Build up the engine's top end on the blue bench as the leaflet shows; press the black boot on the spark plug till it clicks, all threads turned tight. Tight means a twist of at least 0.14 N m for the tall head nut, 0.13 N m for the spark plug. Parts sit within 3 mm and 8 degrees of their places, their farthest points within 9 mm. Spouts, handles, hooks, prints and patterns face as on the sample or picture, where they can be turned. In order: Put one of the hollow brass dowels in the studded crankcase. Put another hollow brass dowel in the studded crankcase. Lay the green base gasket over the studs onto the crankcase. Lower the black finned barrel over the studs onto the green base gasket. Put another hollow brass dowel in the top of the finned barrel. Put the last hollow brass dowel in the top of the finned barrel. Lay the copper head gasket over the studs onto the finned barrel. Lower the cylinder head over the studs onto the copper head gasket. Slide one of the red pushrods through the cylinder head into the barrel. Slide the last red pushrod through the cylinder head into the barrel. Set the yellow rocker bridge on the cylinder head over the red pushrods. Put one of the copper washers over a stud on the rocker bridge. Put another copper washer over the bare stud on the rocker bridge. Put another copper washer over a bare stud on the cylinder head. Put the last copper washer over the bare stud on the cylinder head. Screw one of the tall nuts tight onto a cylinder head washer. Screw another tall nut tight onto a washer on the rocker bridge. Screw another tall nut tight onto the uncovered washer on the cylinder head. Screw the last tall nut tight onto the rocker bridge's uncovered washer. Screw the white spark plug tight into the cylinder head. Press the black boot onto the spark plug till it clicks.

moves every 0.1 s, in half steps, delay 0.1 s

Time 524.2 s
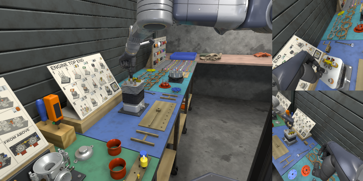C522 R569494540499598482400500508012t517528606i518566608m507544574r491541566l479539559e645495523 L491552456500600503547503412004t516467624i516441626m506455563r490457556l478458551e514484355

hold
hold
Lt504474489i504527488
L502502496t506462480i508538478m500500501r500500501
L502504496t506460478i508540475
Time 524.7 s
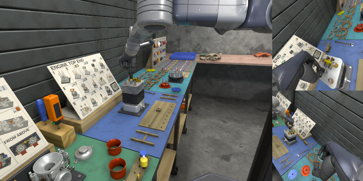C522 R569494540499598482400500508012t517528606i518566608m507544574r491541566l479539559e645495523 L490553456500600503547503412004t516467624i517441626m506455563r490457556l478458551e514484355

L502508496t506459477i508541474r499499500
L502512496t506460478e500498509
L502514496e500500509
L502518496e500506504
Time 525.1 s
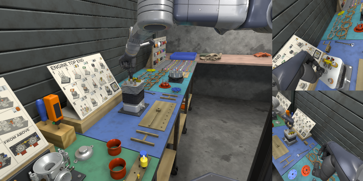C522 R569493540499598482400500508012t517528606i518566608m507544574r491541566l479539559e645495523 L491553456499600503547503412002t516465623i516441626m506455563r490457556l478458551e514484355

L502522496e499514506
L502524496
L502528496
L502532496
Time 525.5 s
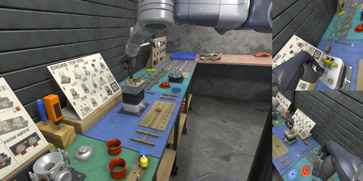C522 R569493540498598482400500508012t517528606i518566608m507544574r491541566l479539559e644495523 L491553456499600504547504412002t516465623i516441625m506455563r489457556l478458551e514484356

L502534496
hold
hold
L502516496t503469485i506533483m500500499
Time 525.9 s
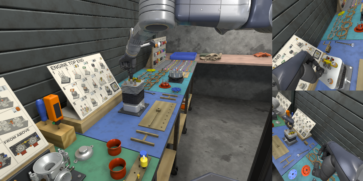C522 R569493540498598482400500508012t517528606i518566608m507544574r491541566l479539559e644495523 L491554456499600504547504412002t516465623i516441625m506455563r489457556l478458551e514485356

L502502496t501489496i502512496m500500499
L501500498t500501500i500499500m500500501
Lt500502500i499498500m500500501
Lt500502500i499496500
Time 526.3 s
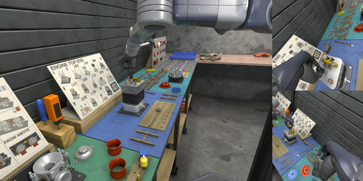C522 R568494541499598482400500508012t517528606i518566608m507544574r491541566l479539559e644495523 L490553456500600503547503412005t516468624i516441625m507455563r489457556l478458551e514485356

L503500495t500502500i499496500
Lt500508500i500491500m500500502r500502503l500501504
Lt500507500m500503505r500501503l500501503
Lt500505500i500495500m500501504r500502506l501502506
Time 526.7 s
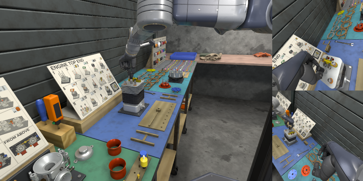C522 R569493540499598482400500508012t517528606i518566608m507544574r491541566l479539559e645495523 L491554456500600502547502412011t515471624i515436625m507455564r489457556l478459551e514484355

L504496497t500503501i500497500m500501507r500501503l501501503
L504480497t500510501i500490500m500499506r500500502
L501462498t500518500i500482500r500500502l500500502
L501448498t500517500i500483500e503472499
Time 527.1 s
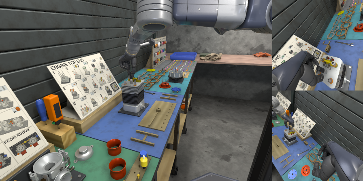C522 R569493540499598482400500508012t517528606i518566608m507544574r491541566l479539559e645495523 L491552456500600503547503412021t515478625i515428626m507457572r490459562l478460556e514484355

L501440494r500500502e504466497
L500434478500498500500r500500502l501500502
L497434459501496498500t500502500m500500501
L492452428502492496500
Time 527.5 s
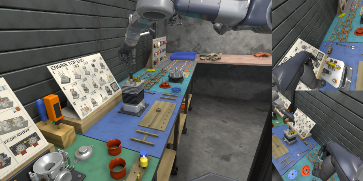C522 R569494540499598482400500508012t517528606i518566608m507544574r491541566l479539559e645495523 L491539454499600503548503412046t515495625i515411626m507456574r490459564l478461558e515477352

L491474403503490495500r500501501e512482415
L488482395503490495500e519488405
L488484395503490495500e524496407
L490486396503490495500e528512409
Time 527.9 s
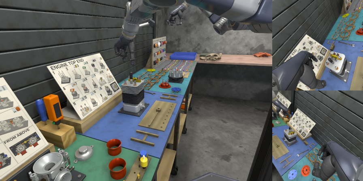C522 R569493540499598482400500507012t517528606i518566608m507544574r491541566l479539559e645495523 L489531436502600505554503416047t515496625i515411626m507456574r490459565l479461559e518472334

L490484396503490495500e532528411
L490484396503490495500e537524418
L490484396503490495500e543516423
L488484395501490494500e547512429
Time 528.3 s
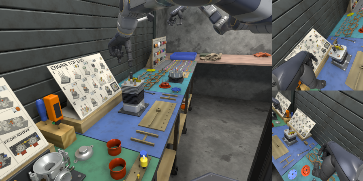C522 R569494540499598482400500508012t517528606i518566608m507544574r491541566l479539559e645495523 L486528413505600507561503420047t515496625i515411626m507456574r490460566l479461559e526476314

L488486395501490494500e552508434
L490486396503490495500e553512441
L489484397503490495500e552516447
L489486402503492495500e547514458
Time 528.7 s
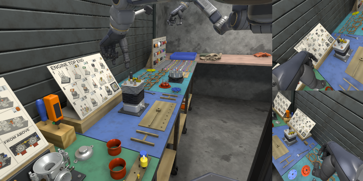C522 R569493540499598482400500508012t517528606i518566608m507544574r491541566l479539559e645495523 L484525390509599510567502426047t515496625i515411626m507456574r490460566l479461559e539478298

L492488410503492495500e543510465
L494490433502494496500
L497492456499496497500
L499496479
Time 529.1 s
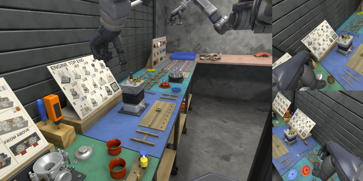C522 R569493540499598482400500508012t517528606i518566608m507544574r491541566l479539559e645495523 L482522371511599513571501430047t515496625i515411626m507456574r490460566l479461559e549481290

L501498494500498500500
hold
hold
hold
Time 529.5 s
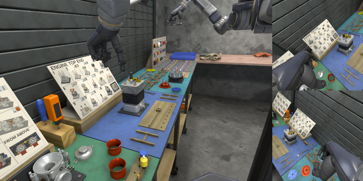C522 R568494540499598482400500508012t517528606i518566608m507544574r491541566l479539559e645495523 L482522368512598513572500431047t515496625i515411626m507456574r490460566l479461559e550481289

hold
hold
hold
hold
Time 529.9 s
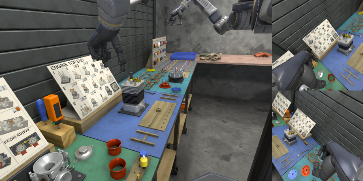C522 R568493540499598482400500508012t517528606i518566608m507544574r491541566l479539559e645495523 L482522368512598513572500431047t515496625i515411626m507456574r490460566l479461559e550481289

hold
hold
hold
hold
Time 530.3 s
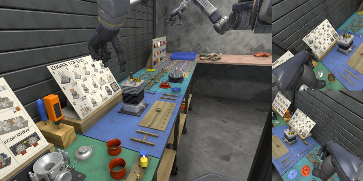C522 R568493540499598482400500508012t517528606i518566608m507544574r491541566l479539559e645495523 L482522368512599513572500431047t515496625i515411626m507456574r490460566l479461559e550481289

done
